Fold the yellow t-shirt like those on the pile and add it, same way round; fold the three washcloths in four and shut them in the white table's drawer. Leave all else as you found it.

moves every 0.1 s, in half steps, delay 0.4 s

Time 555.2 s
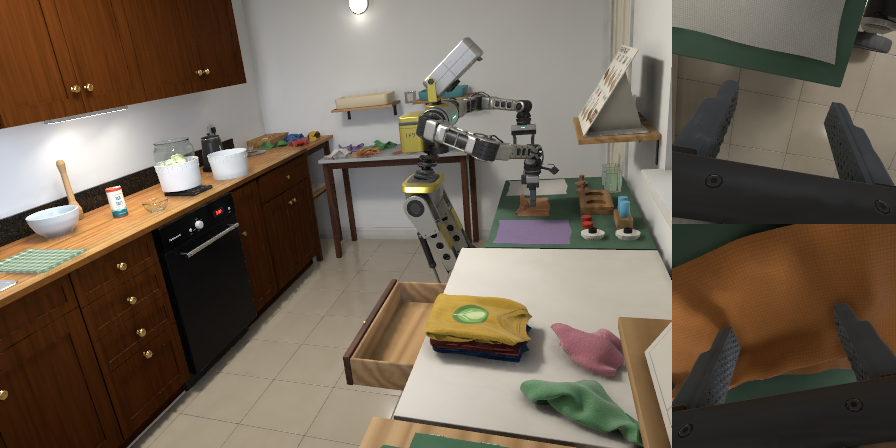C518 R679671758499600500465500406072e622599717 L706641864492598481407500538066e670581935

R518498555498500501490
R516508552e533504539
R514518546500500500497e528506536
R511520532
R507520519
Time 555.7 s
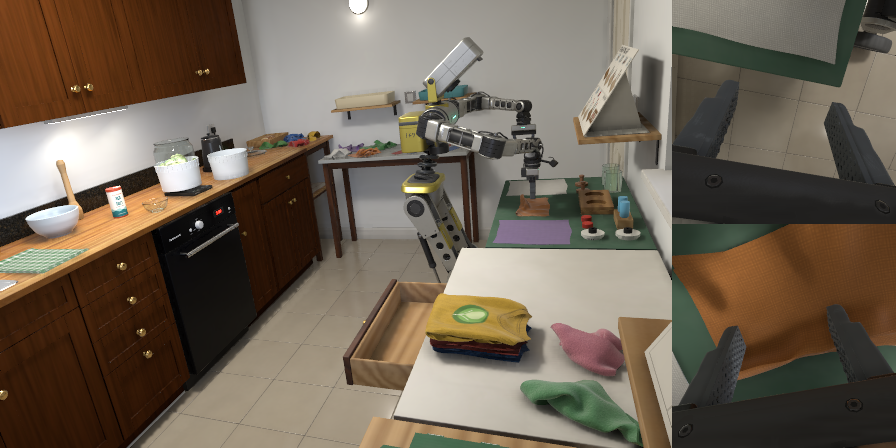C518 R683667770499600498465498406063e630599724 L706641865492598481407500538066e670581935

R503522507
R501520502
R500512500
hold
hold
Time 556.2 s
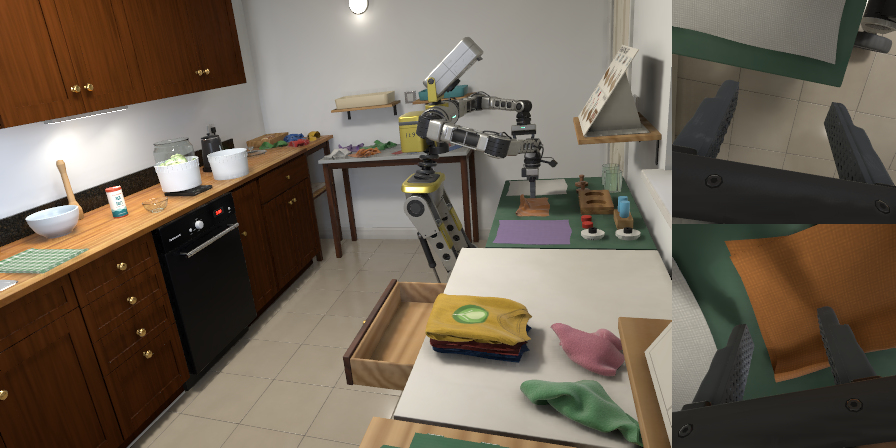C518 R686671781498600498465498406050e637601733 L706641864492598481407500538066e670581935

hold
R500502500
R500506500
R500508500
R500508500
R499510498
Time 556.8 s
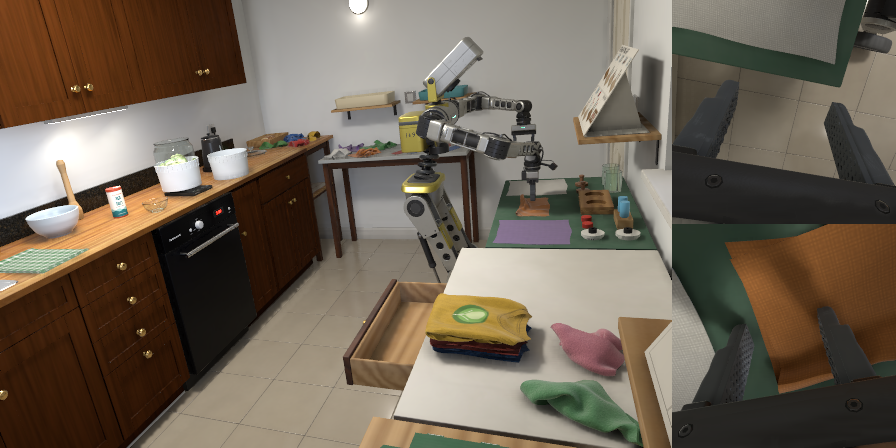C518 R687674781499600498465498406050e637603733 L706641864492598481407500538066e670581935

hold
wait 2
R499508498501500502495
R499508496
R498508494500500500496
R497508493
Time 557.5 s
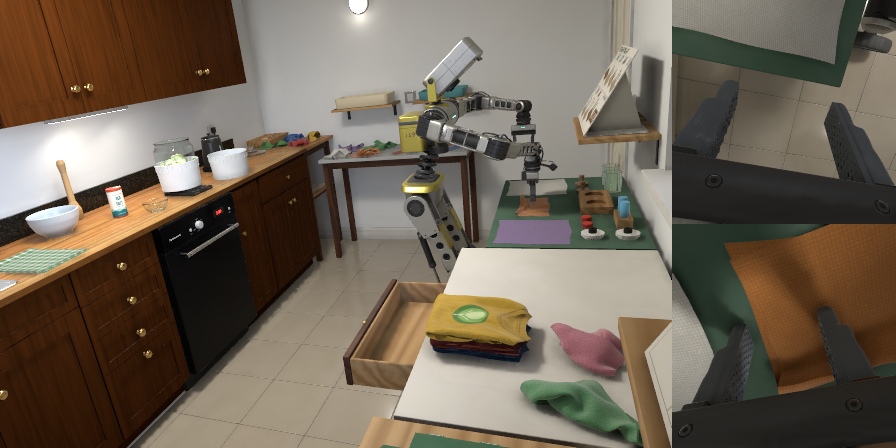C518 R687675781499600498465498406050e637603733 L706641865492598481407500538066e670581935

R497508493500500500496
R496506491
R496508491500502500495
R496508491
R497508493501500502496
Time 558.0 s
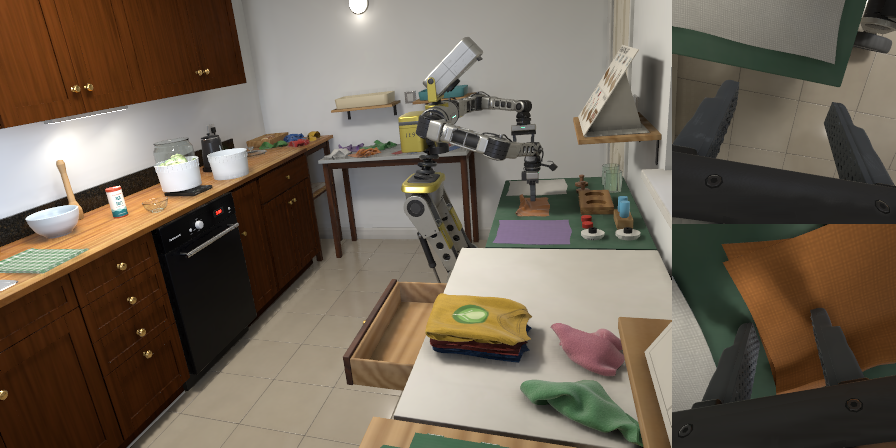C518 R686675780499600498465497406036e637603733 L706641865492598481407500538066e670581935

R496508491
R496508491500500500495
R496508491
R496508491500500500496
hold
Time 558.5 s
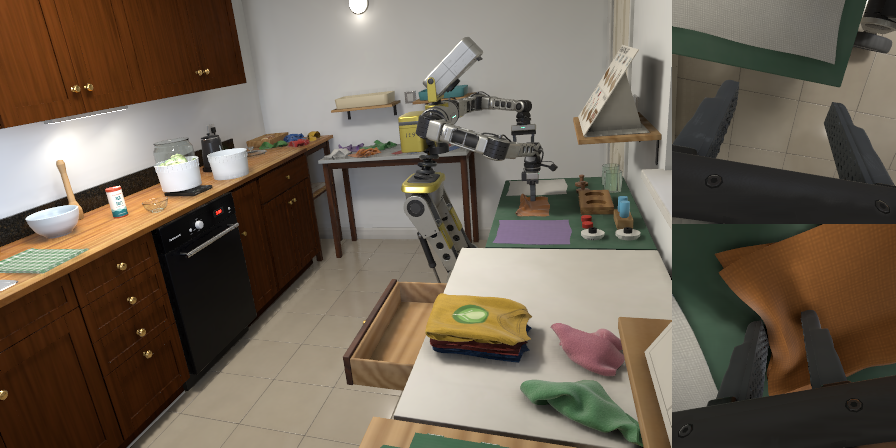C518 R686675779499600498465498406027e636603732 L706641865492598481407500538066e670581935

R496508491501500502495
R496508489
R496508491498500501494
R494508490498502501494
R494508490
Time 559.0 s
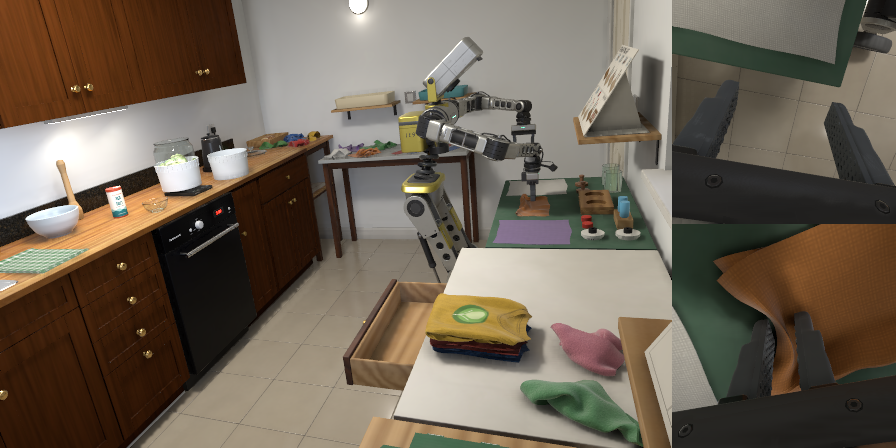C518 R685675778499600498465498406012e635603731 L706641865492598481407500538066e670581935

hold
hold
R497510493499500503490
hold
hold
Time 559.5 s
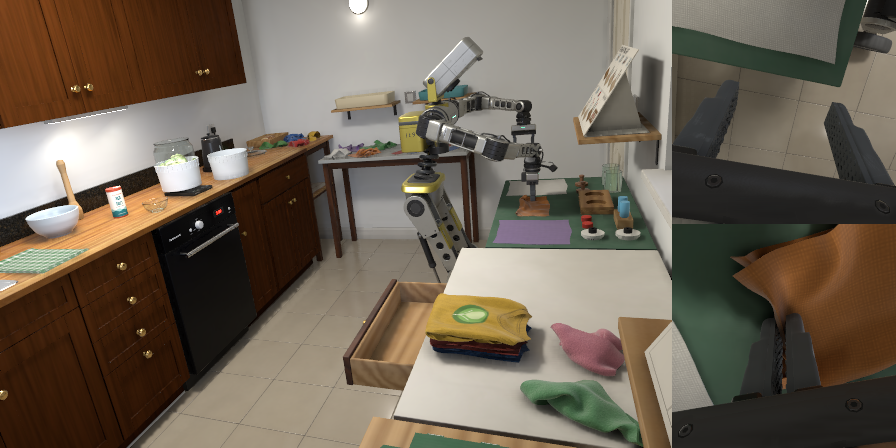C518 R685675777499600499465499406005e634603730 L706641865492598481407500538066e670581935

R496504489498500501500
R495500487
R495496487
R496490491
R499486492
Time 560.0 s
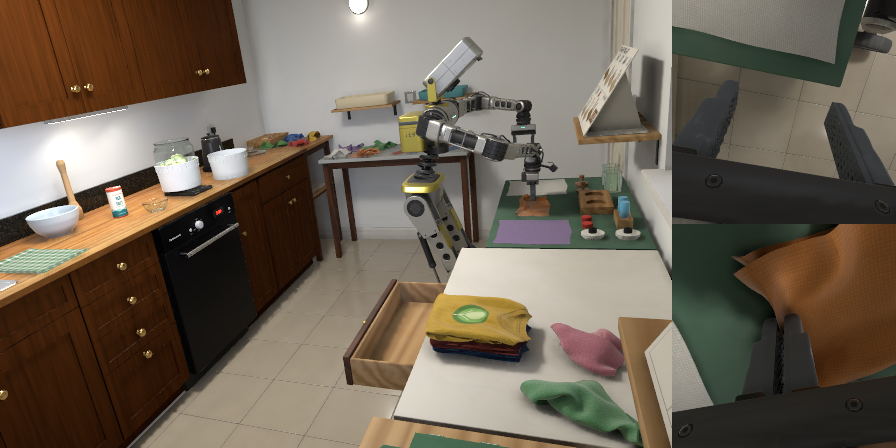C518 R685675777499600499465499406003e634603730 L706641865492598481407500538066e670581935

R499486492501500497500
R496486491
R496484489502500499500
R495480487
R495480483502500499500
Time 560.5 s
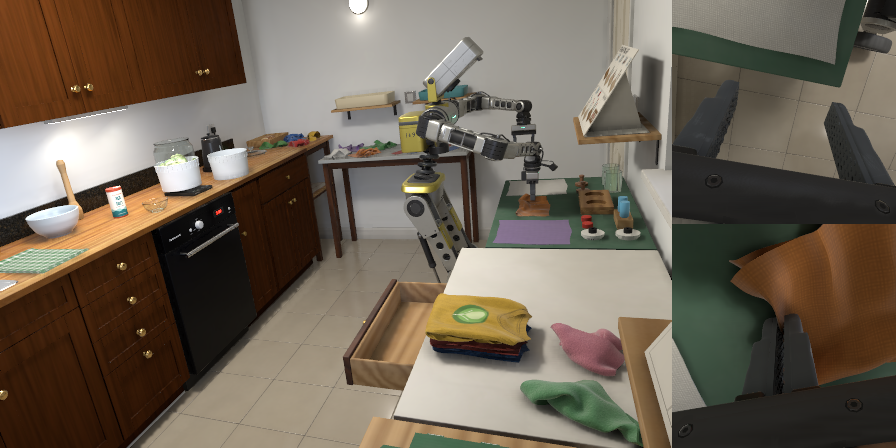C518 R684673774499600498465498406003e632602728 L706641864492598481407500538066e670581935

R493478481504500499500
R492476480
R493476477504500500500
R492478475504500500500
R490478474509500496500
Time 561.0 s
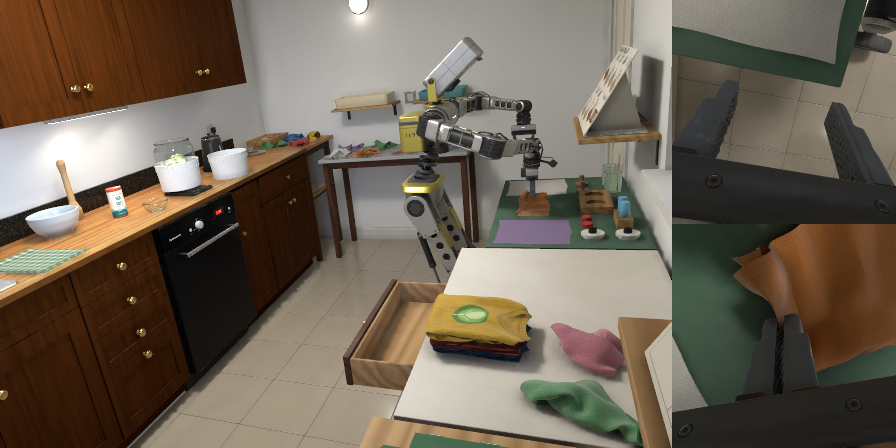C518 R682668770500600500465500406003e630599724 L706641864492598481407500538066e670581935

R490476474515500494500
R491476471519500493500
R490478470519500493500
R488484470519500494500
R489490472521500494500
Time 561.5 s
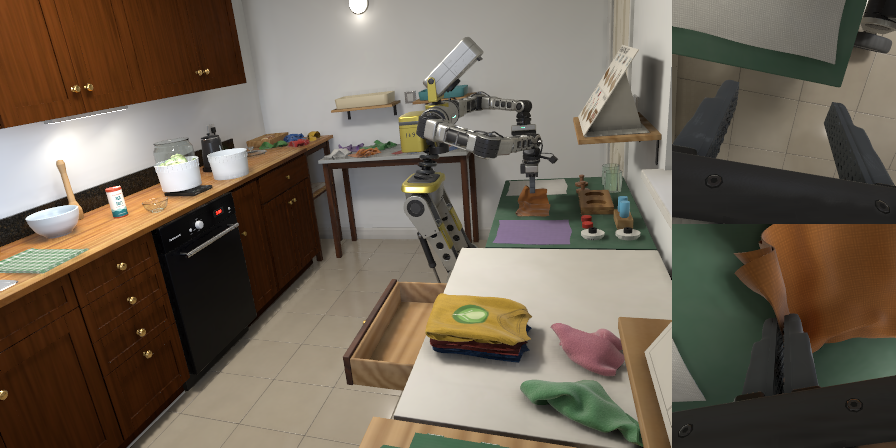C518 R680661764503600507465507407003e623597717 L706641865492598481407500538066e670581935

R491498473521500494500
R492504475520500492500
R493510477522500491500
R491514478520500492500
R493514477520500492500
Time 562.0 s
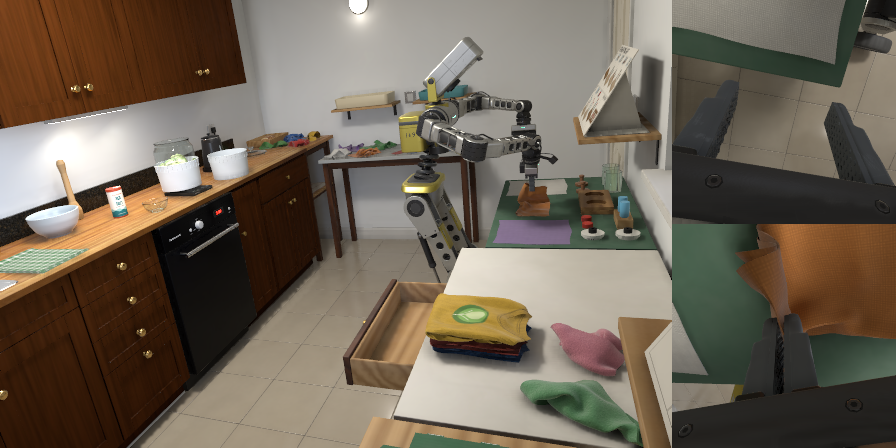C518 R677656756509596525466526410003e610596709 L706641864492598481407500538066e670581935

R492516480521500494500
R492516480519502494500
R492516480517500493500
R494514481517500493500
R494514481517500495500
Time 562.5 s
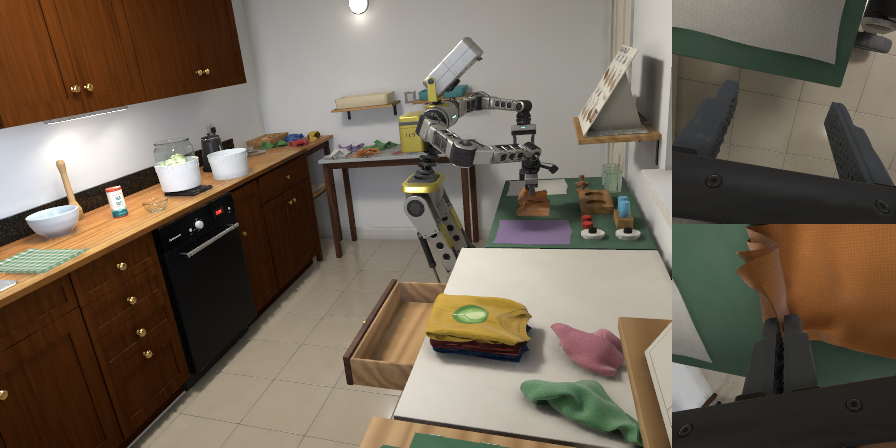C518 R675659750516590541469544416003e598599706 L706641864492598481407500538066e670581935

R493514481515500494500
R493514483515500494500
R493514483513500495500
R495514483511500496500e494504500
R494512485509500496500
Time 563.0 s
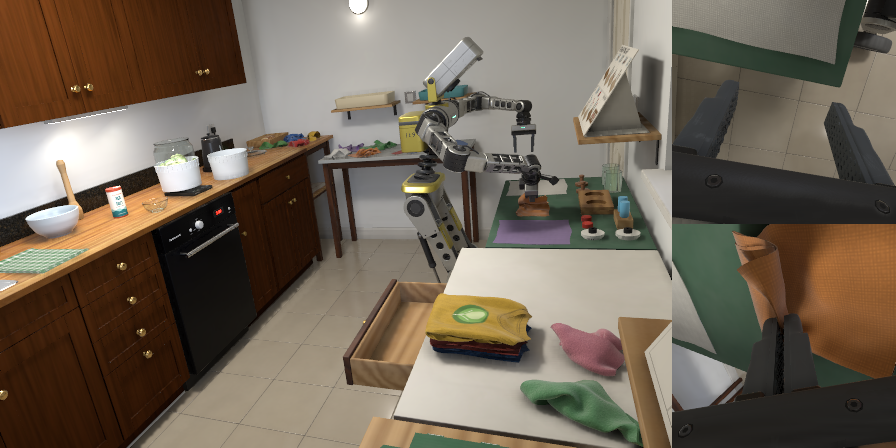C518 R673663744521580557472560425003e592602705 L706641864492598481407500538066e670581935

R496510489509500496500
R496510489510500498500
R496510491508500499500
R496508491507500497500
R497508493507500497500
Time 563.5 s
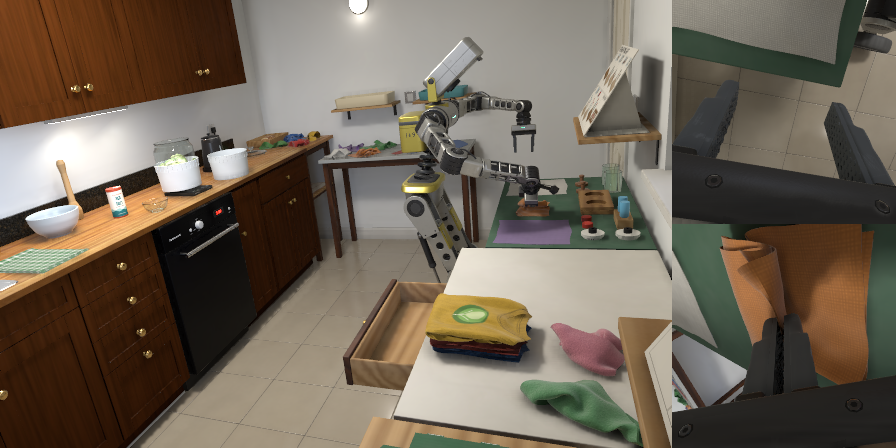C518 R671667740525572565475569432003e589604705 L706641864492598481407500538066e670581935

R497508493506500498500
R498508494504500499500
R499504496
R499500498502500499500
hold
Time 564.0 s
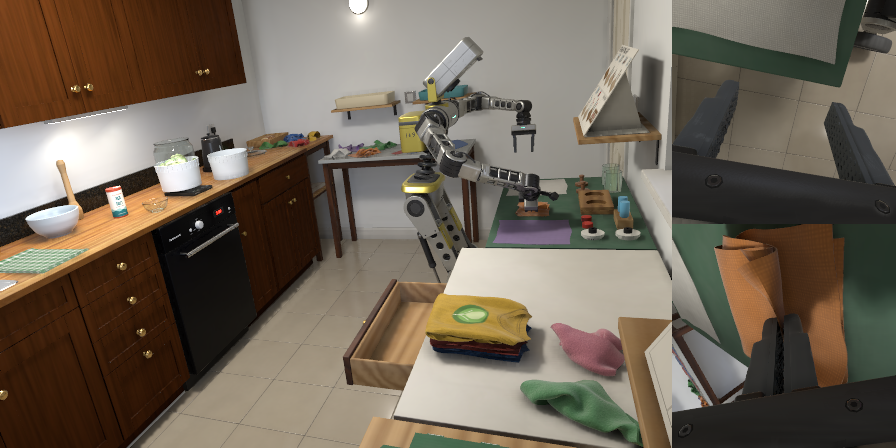C518 R670669737526566570477575438003e589606706 L706641864492598481407500538066e670581935

hold
R503494503503500501515
R504490505503500501521
R503492503498500501500
R499496496492500501500
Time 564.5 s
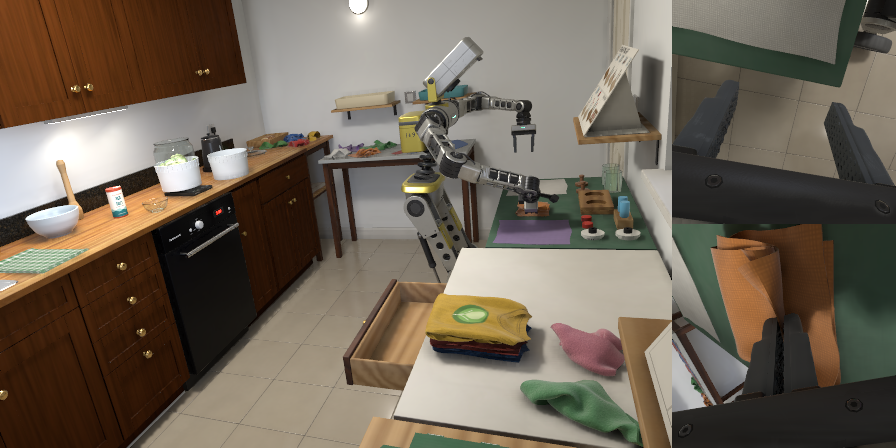C518 R670670737527565571477576439003e589607707 L706641864492598481407500538066e670581935

R495498487485500506500
R492502480478500509500
R491502471473500509500
R487500467473500509500
R487496467474500510500
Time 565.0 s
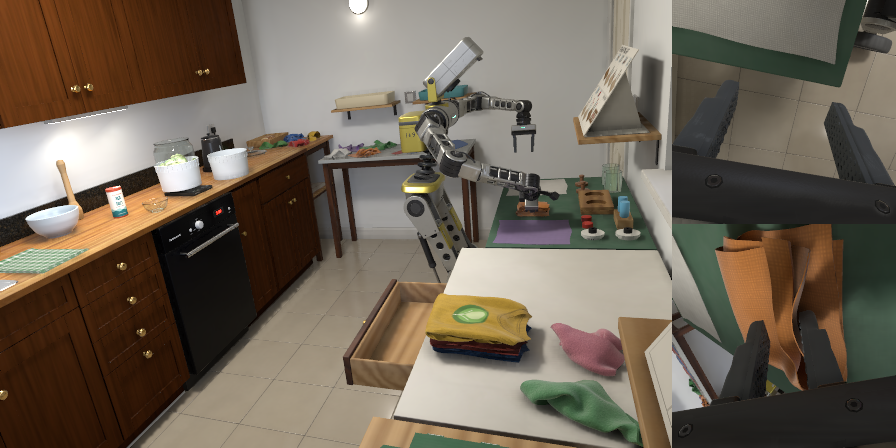C518 R670668736526568569476574437024e589606706 L706641864492598481407500538066e670581935

R490488470474500510500
R494476479474500510500
R495464487473500509506
R497460497476500510500
R499464503478500509500
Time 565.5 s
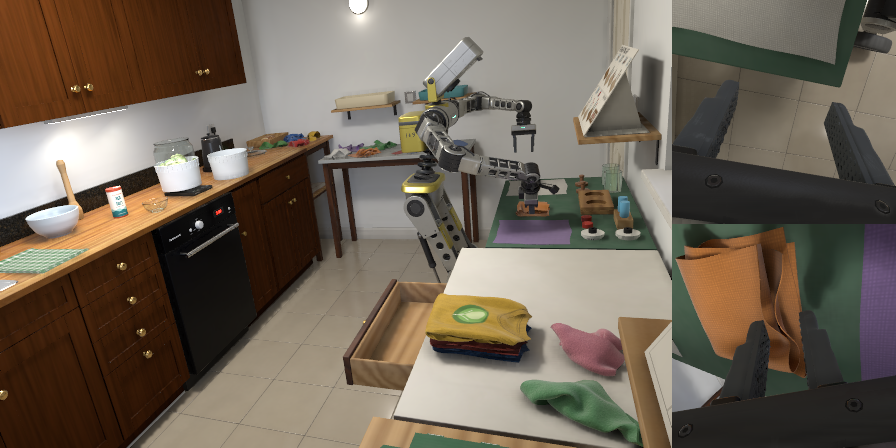C518 R667668728519584550470554421024e588601704 L706641864492598481407500538066e670581935

R501478504485500506500
hold
hold
hold
R504500509498500501500
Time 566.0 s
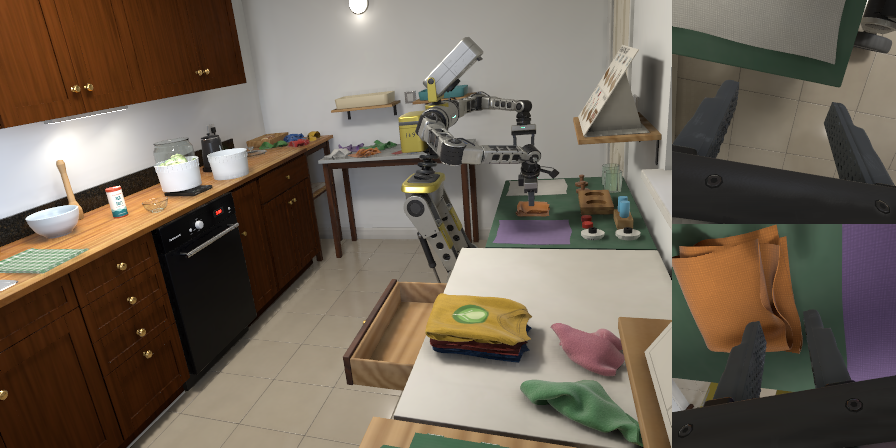C518 R666659726511595530466532411030e589595703 L706641865492598481407500538066e670581935

R507500519494500502500e513496501
R510500526491498504500e522492502
R512500530491498504500
R513500533489500504500
R515500537487500505511
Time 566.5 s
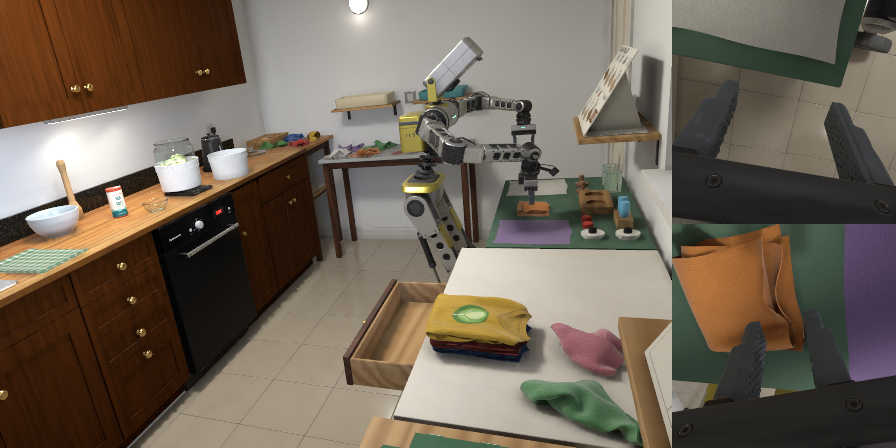C518 R667659728510595528466530411030e590595703 L706641864492598481407500538066e670581935

R518500545484500504500
R519502548484500504507
R521506552485500506500
R522510554485500506500
R521518552484500504500
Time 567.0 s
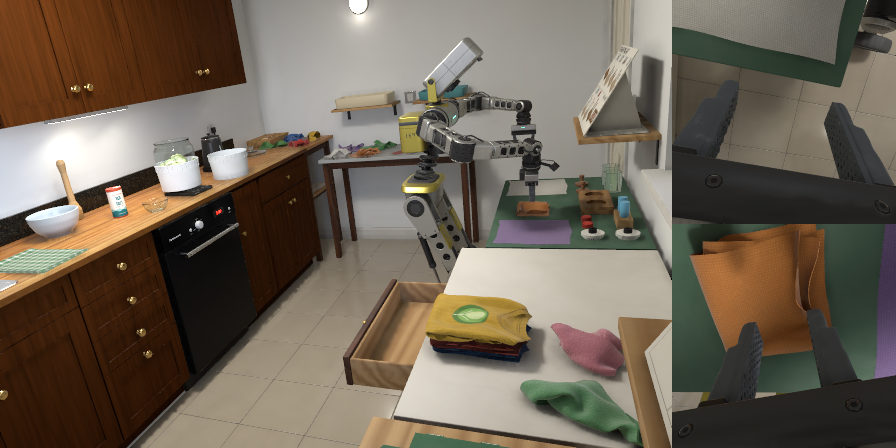C518 R670659737506598518466519408041e598594704 L706641864492598481407500538066e670581935

R519528548486500503500
R513534533491500504500
R507532519493500503500
R502530510
R501530504
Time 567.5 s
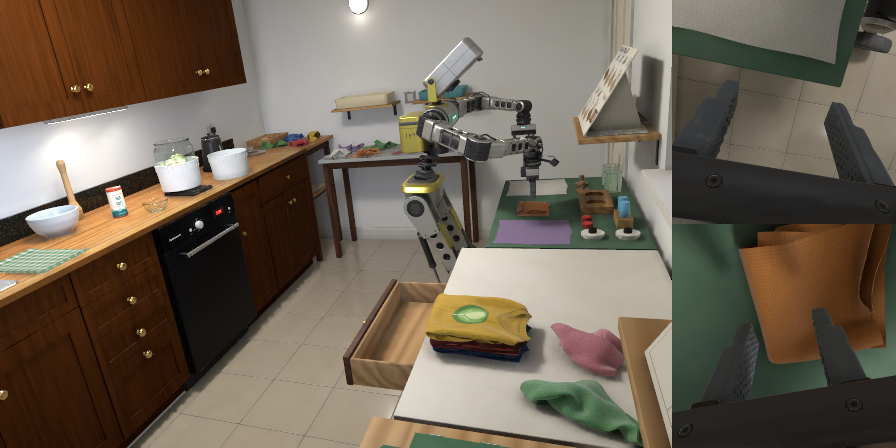C518 R676662751501600503465503406042e613597711 L706641865492598481407500538066e670581935

R501528502
R501524502
R498514501
hold
R500500500
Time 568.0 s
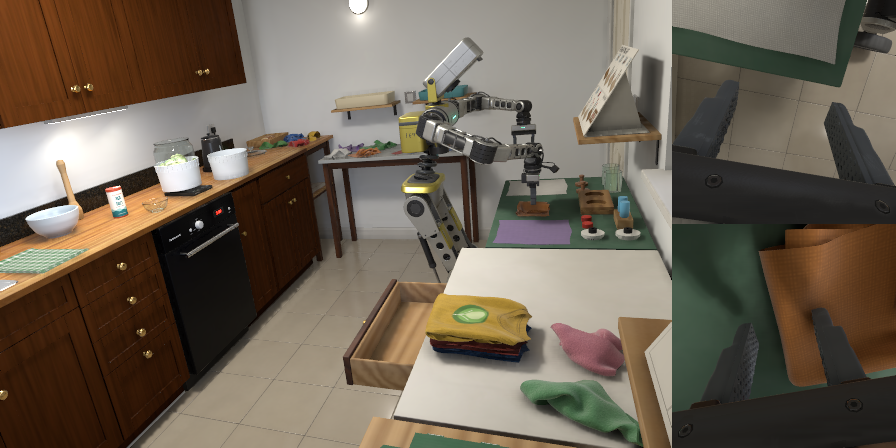C518 R678670755499600499465499406042e619601716 L706641864492598481407500538066e670581935

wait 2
R500502500
R500504500
R500506500
R500506500
R500506500
R500508500
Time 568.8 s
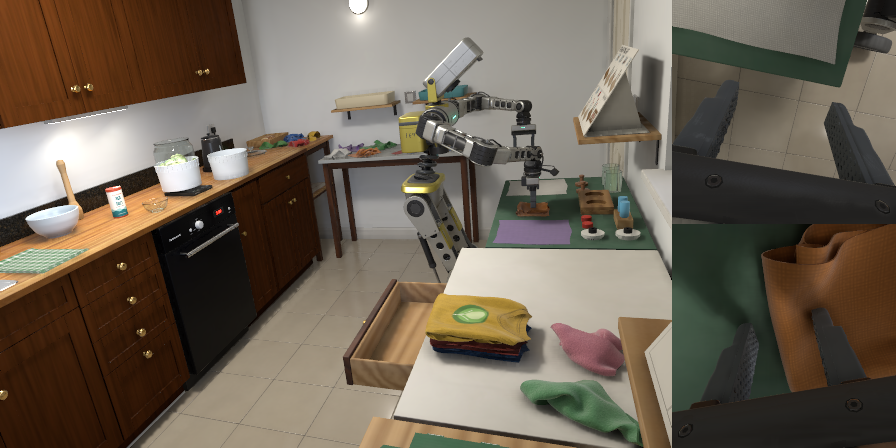C518 R678673755500600499465499406042e619603716 L706641864492598481407500538066e670581935

hold
hold
hold
R499506498500500500495
R499506496
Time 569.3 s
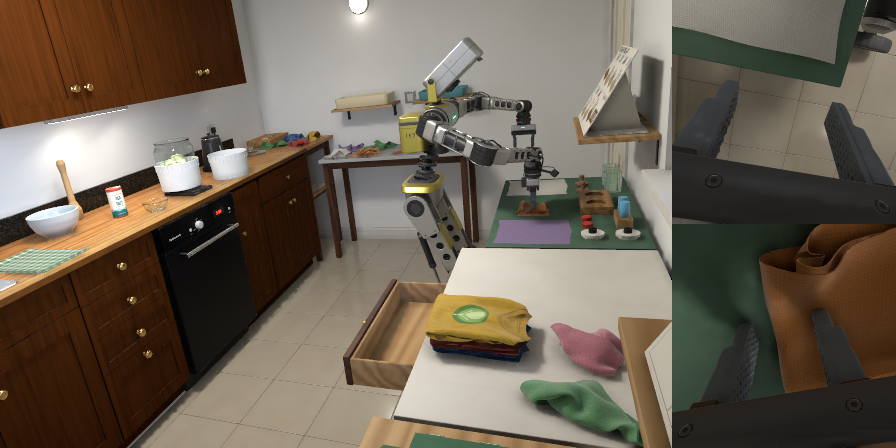C518 R678674755500600499465499406042e619603717 L706641865492598481407500538066e670581935

R498506494500500500492
R497504493
R497504493501500502495
R497506493
R498506494500500500495
R497506493
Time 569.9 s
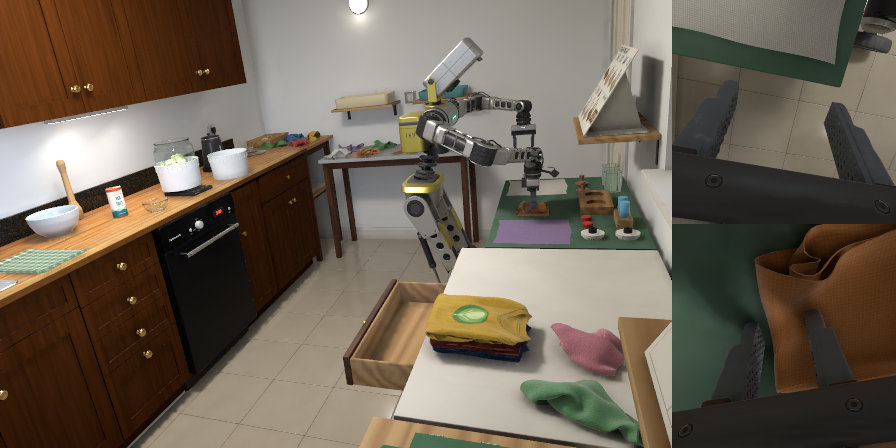C518 R678674754500600498465498406032e619603717 L706641865492598481407500538066e670581935

R496506491500500500495
R496506491
R494508491501500502494
R494508490
R493506488498500501493
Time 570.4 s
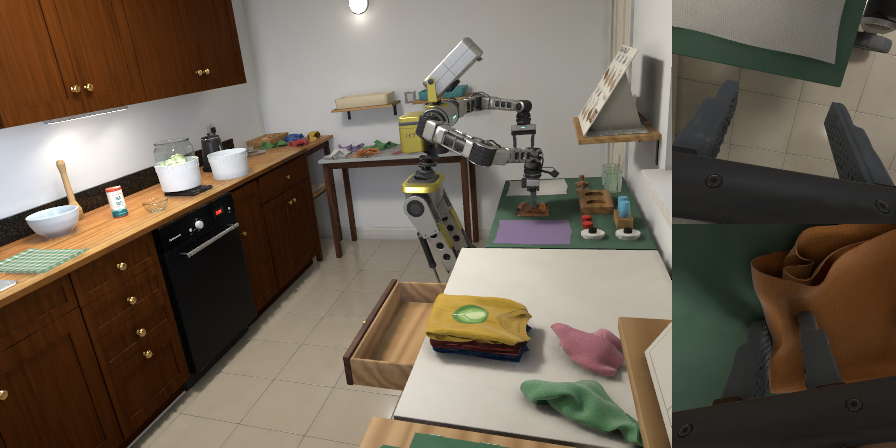C518 R677674753500600498465498406023e618603716 L706641865492598481407500538066e670581935

R492506486498500501493
R494508490
R495508493499502503495
hold
hold
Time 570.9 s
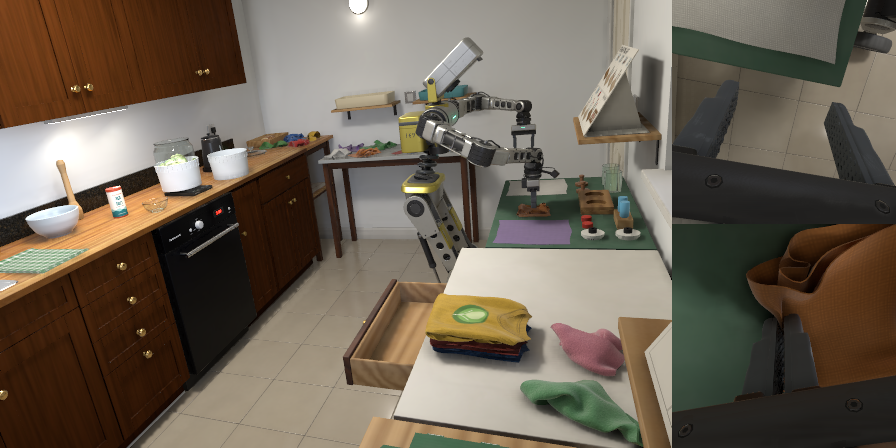C518 R677674752500600499466499406003e617603715 L706641865492598481407500538066e670581935

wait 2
R495498493
R495490493
R499482496498500501500
R499474496496500501500
R498468494
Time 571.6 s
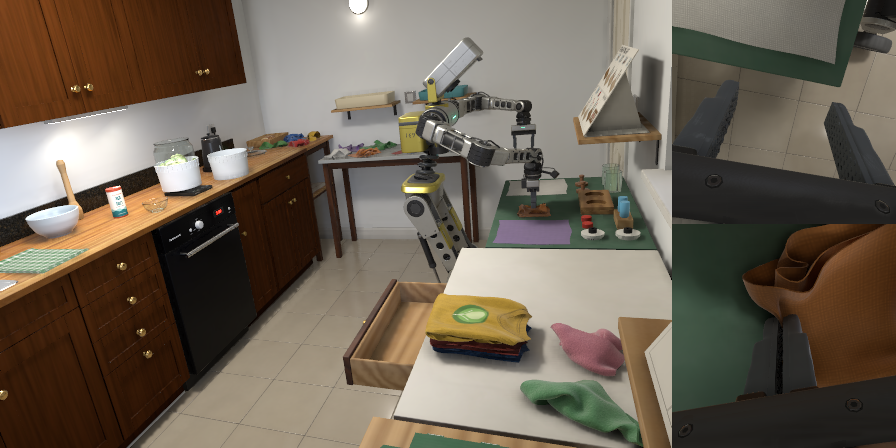C518 R677674751500600499465499406002e617603715 L706641865492598481407500538066e670581935

R498466494
R496462491
R494458485
R491456482
R491454478
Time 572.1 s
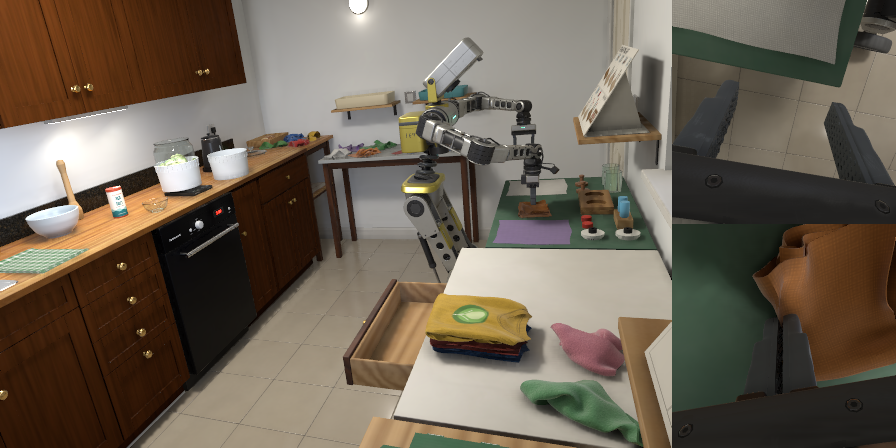C518 R676669750499600497465496406002e616600714 L706641864492598481407500538066e670581935

R490452480
R491452482
R490454485
R487458488503500501500e485476489
R485462491e482474488
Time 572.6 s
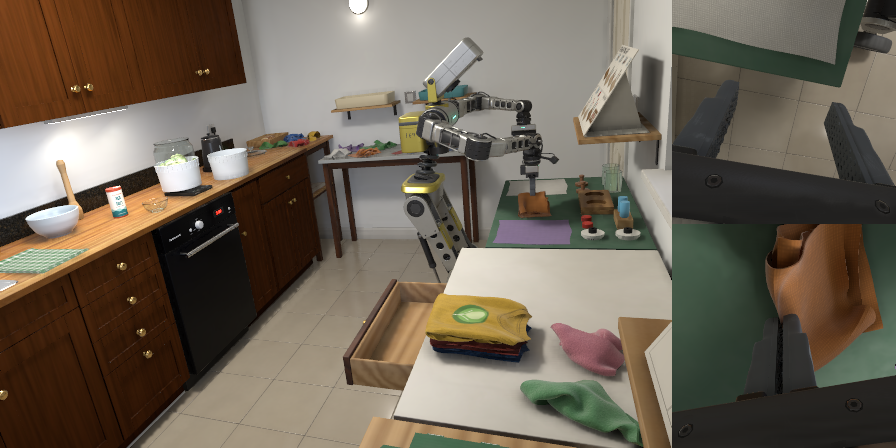C518 R674659746499600497465497406002e613595710 L706641864492598481407500538066e670581935

R486466493502500499500e483480490
R489472494502500499500e484490491
R490474496
R492478497
R493482499502500499500
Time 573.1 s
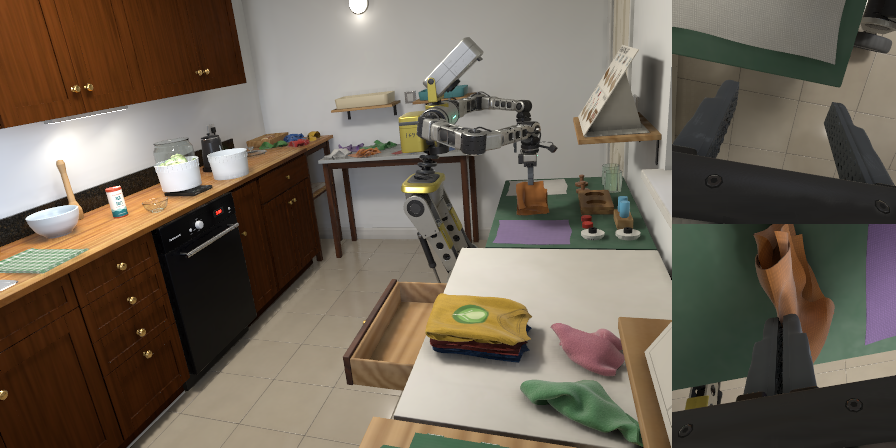C518 R671645742499600498465498406002e608589707 L706641864492598481407500538066e670581935

R496490500
hold
hold
hold
hold
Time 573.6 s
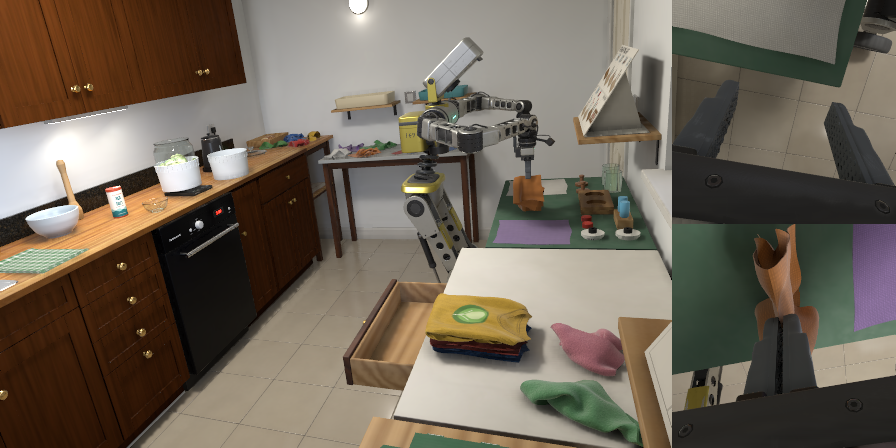C518 R668639741499600499465499406002e605587706 L706641865492598481407500538066e670581935

hold
hold
hold
hold
hold
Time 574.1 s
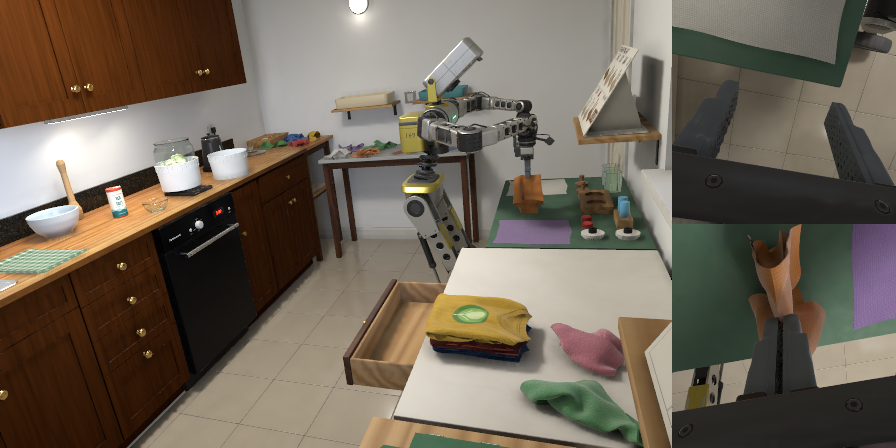C518 R668638741500600500465500406002e605587706 L706641864492598481407500538066e670581935

hold
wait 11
R497498503
R497498508
R496498510
R496498512
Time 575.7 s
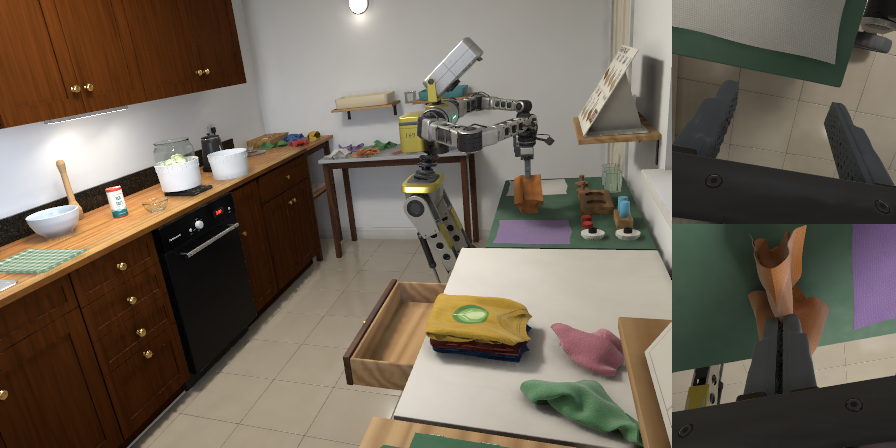C518 R668638741500600500465500406002e605587706 L706641864492598481407500538066e670581935

R496496512
R496496512
R496496512
R495498515502500499500
R495498515
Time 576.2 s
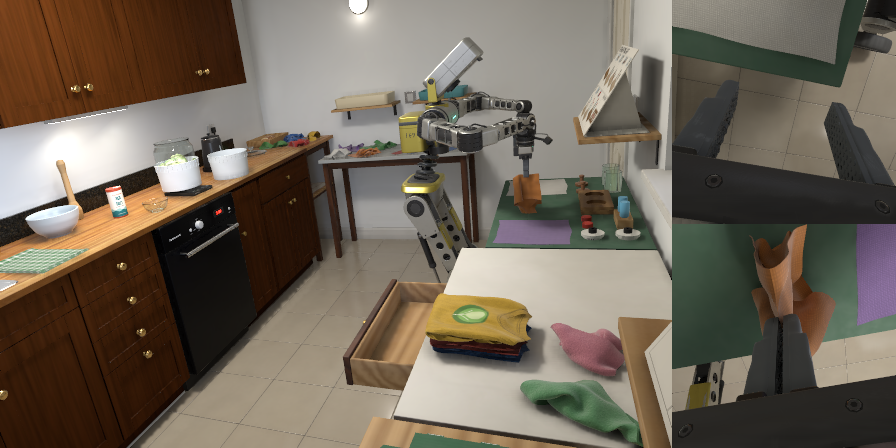C518 R667638743500600500465499406002e605587706 L706641864492598481407500538066e670581935

R495498515
R494496517
R494496517
R494496517
R493498520503502501500
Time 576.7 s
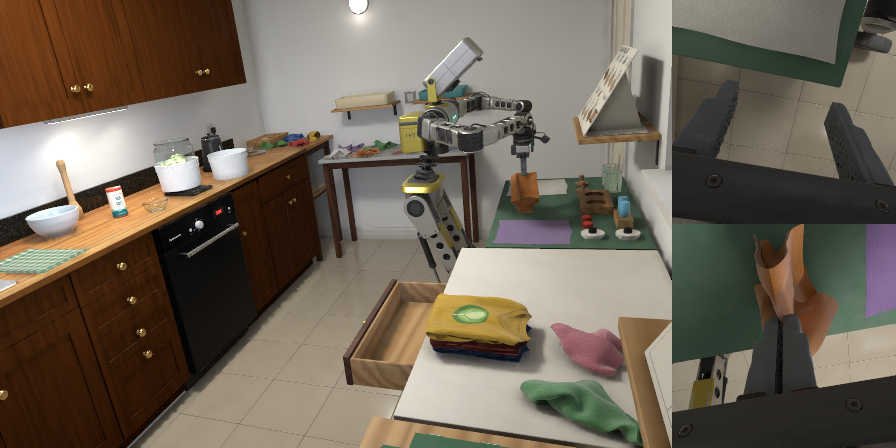C518 R666637747500600500465500406002e606587706 L706641864492598481407500538066e670581935

R494498522
R494498522502500499500
R493496525
R493496526
R493498526
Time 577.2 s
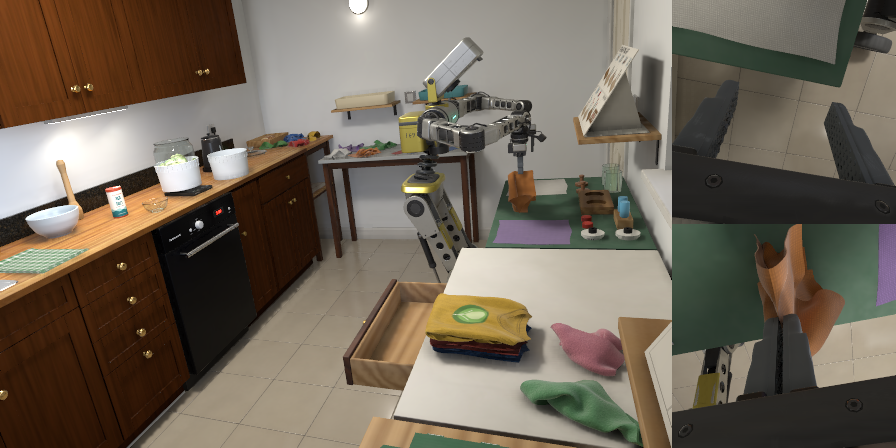C518 R664636751500600501465501406002e607587707 L706641864492598481407500538066e670581935

R492498529502500499500
R491498532
R493498531
R494500533502500499500
R493500535
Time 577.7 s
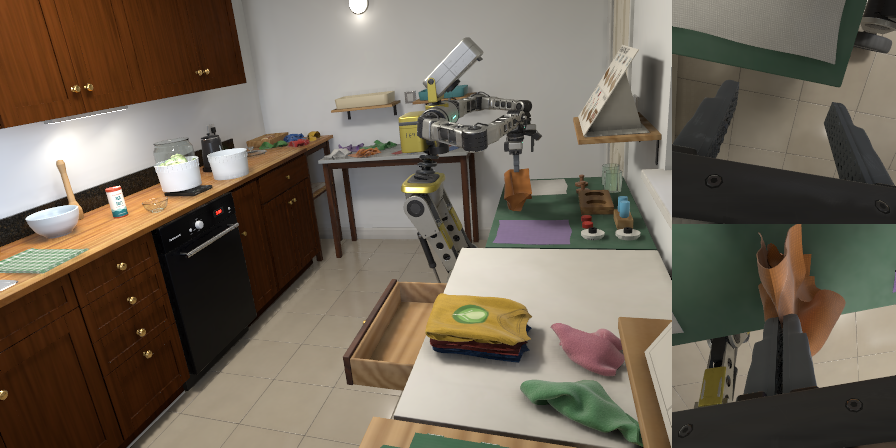C518 R662635758500600502465502406002e610587708 L706641864492598481407500538066e670581935

R493500535504500499500
R492500538506500498500
R494500543506500500500
R494502550508500499500e523498514
R495504552509500496500e521502515
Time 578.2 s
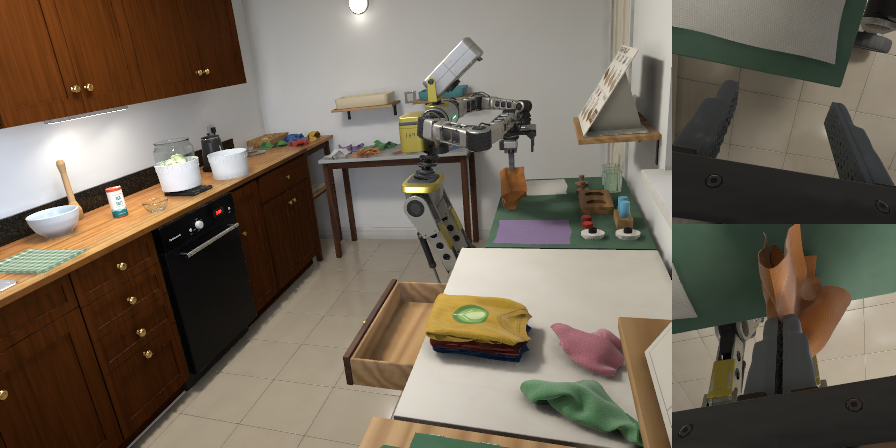C518 R660635767501600503465503407002e614588710 L706641864492598481407500538066e670581935

R494506550509500496500
R494508543509500496500
R495508536509500496500
R496510523511500496500
R496512512513500495500
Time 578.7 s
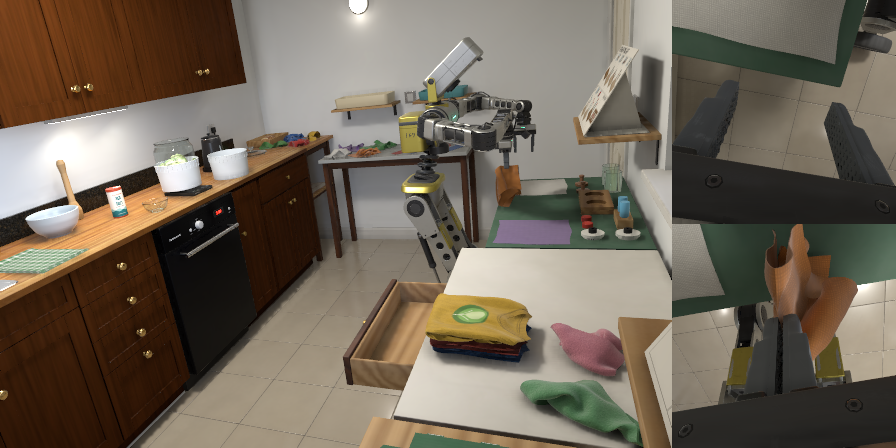C518 R659635779503600509465509407002e620588713 L706641865492598481407500538066e670581935

R494522500516500496500
R495530493519500494500
R496534489519500493500
R495534487519500493500
R493534483517500493500
